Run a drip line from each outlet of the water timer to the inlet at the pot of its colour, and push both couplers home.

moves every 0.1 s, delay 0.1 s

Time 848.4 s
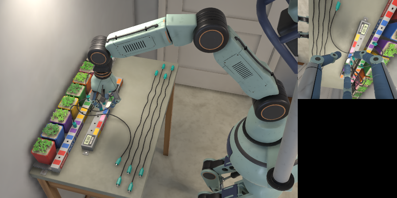C548 R460721436499600500416500554037t500474647i523513647m477513646e545636432

R510502476495525495500
R511504476495526496500
R512507476495526496500
R511509477495525497500
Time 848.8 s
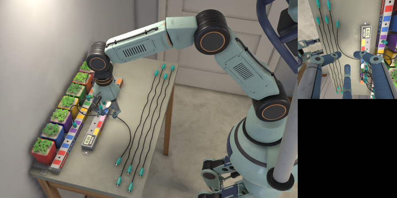C548 R465722425505600492443509582037t500474647i523513647m477513646e546635430

R511511478495526497500
R511513478494526498500
R510517479494525499500
R510520480494526499500
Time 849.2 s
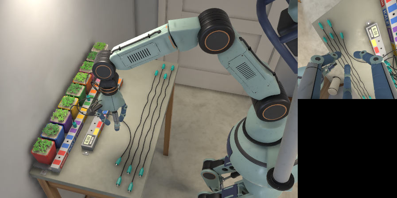C548 R469726417504599484474517595037t500474647i523513647m477513646e548633429

R509524482495526500500
R508527485495526500500
R507530488495525501500
R506532491495524501500
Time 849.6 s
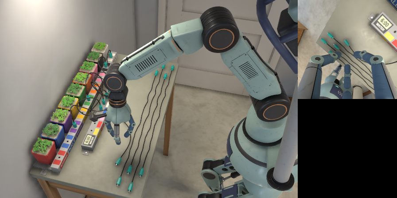C548 R473738408496597475517526595037t500474647i523513647m477513646e550632428

R504529494496519501500
R502526497497513501500
R501520498499507501500
R501514499
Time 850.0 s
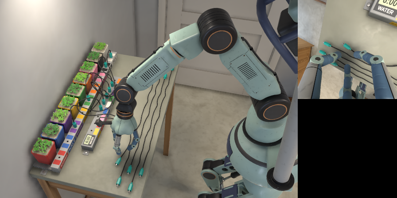C548 R475751405488595472539531587037t500474647i523513647m477513646e547634428

R500507499
hold
hold
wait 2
R496506496t500506500i495497500m504498500
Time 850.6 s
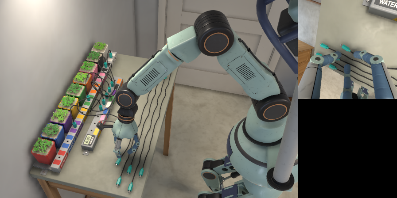C548 R475753405487595472540531586037t500474647i523513647m477513646e547634428

R491513492501501499500
R490516492502501499500t500506500i495497500m504498500
R493515494i496498500m504498500
R497512497501500500500t500502499i498499499m501499499
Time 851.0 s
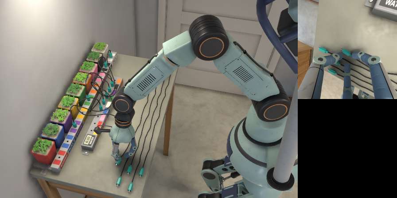C548 R471758402488596474541529587026t500480647i518510647m481511646e542639426

R499510499t500502499i498499499m501499499
R499506498t500501500i499500500m501499500
R499504497
R498503496501500500500t500499501m501499501
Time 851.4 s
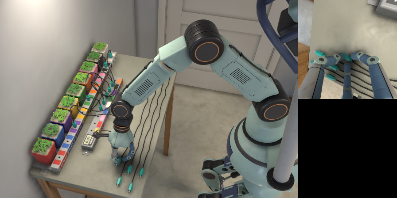C548 R471762401488596474541528587021t500483646i516510646m483510646e540641425

R498503496502500499500t500497501
R498503496502500499500
Rt500496502
R500502500501500499500
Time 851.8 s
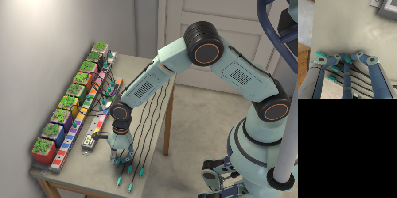C548 R470762400489596476541526587021t500482646i516510647m484509647e539641424

hold
hold
R500502498497500501500i496497500m505498500
R500502498494500503500t500499500
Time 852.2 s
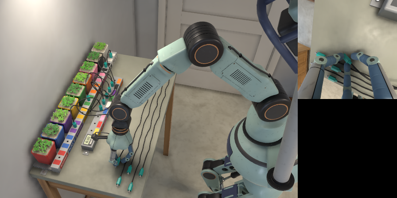C548 R470762400489597477542526587022t500482646i516510647m484509647e539641424

R500501499493500503500i496497500m505497500
R499500499494500503500t500501500m502499500
Rt500515493i483490489m517490489
R500498500t500528484i468482473m532482473
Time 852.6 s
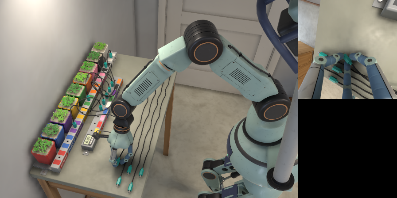C548 R470762399485594468540535584016t500480647i513507647m488507647e540641426

R502492503t500534475i461479458m539478458
R503487507t500531477i462480461m538480460
R504484509t500530478i463480463m537480462
R504485508
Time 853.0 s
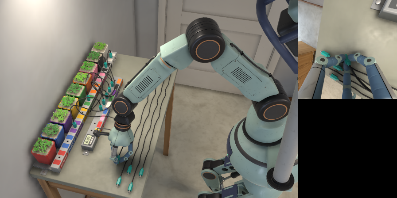C548 R470759400484593468540536584007t500487644i510504644m491504644e542639427

R502491505t500529479
R501497501i463481463
hold
R500500500
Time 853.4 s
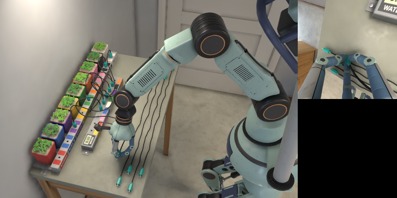C548 R471755403484593467540536584007t500487644i510505644m491505644e544636428

R499499500500499500500
R496491501501496499500
R493482502503492498500
R489474502506486498500i462481463m538481462
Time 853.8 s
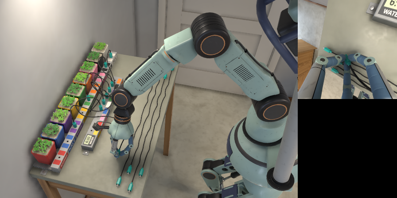C548 R470751403488594468535534587007t500487644i510505644m491505644e545636428

R485469503508481498500
R482468504510479498500
R481469506511477498500
R480472505511477499500
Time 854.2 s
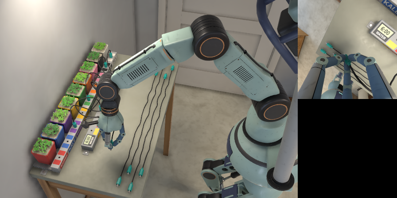C548 R463737405499598480507520598007t500487644i510505644m491505644e542638426

R479475505511477500500
R477477506511476501500
R476481506511476502500
R475484506511477503500
